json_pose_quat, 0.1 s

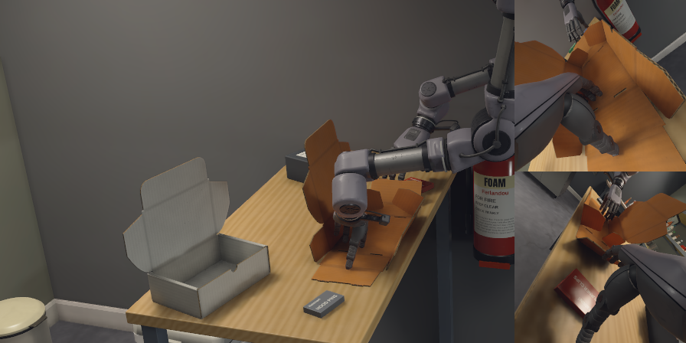R 301 -318 885, 21 2 -98, 44 89 11, 96, tips 15 -31 111, 27 118 115, 5 122 114, -18 124 110, -43 118 90. L 404 117 866, 19 -4 -98, 6 100 -3, 92, tips 13 9 124, 25 -99 125, 5 -98 125, -16 -100 122, -38 -96 106. Base. Camera 165 1709 1665, 26 -91 -34, -97 -23 -11
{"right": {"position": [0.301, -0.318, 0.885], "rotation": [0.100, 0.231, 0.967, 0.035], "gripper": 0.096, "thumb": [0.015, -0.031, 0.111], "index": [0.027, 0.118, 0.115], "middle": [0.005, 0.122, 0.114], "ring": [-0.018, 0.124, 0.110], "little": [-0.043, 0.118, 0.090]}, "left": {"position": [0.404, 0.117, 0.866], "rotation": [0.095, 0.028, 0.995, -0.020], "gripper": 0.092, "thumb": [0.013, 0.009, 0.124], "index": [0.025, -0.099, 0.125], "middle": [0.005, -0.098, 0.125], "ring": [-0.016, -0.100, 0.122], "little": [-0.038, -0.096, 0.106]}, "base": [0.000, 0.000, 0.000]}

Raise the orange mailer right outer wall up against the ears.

{"right": {"position": [0.302, -0.296, 0.881], "rotation": [0.092, 0.230, 0.969, 0.018], "index": [0.028, 0.130, 0.108], "middle": [0.005, 0.126, 0.113], "ring": [-0.018, 0.125, 0.110], "little": [-0.043, 0.118, 0.091]}, "left": {"position": [0.399, 0.118, 0.851], "rotation": [0.094, 0.028, 0.995, -0.011], "gripper": 0.088, "thumb": [0.015, 0.004, 0.125], "index": [0.025, -0.098, 0.126], "little": [-0.038, -0.097, 0.105]}}
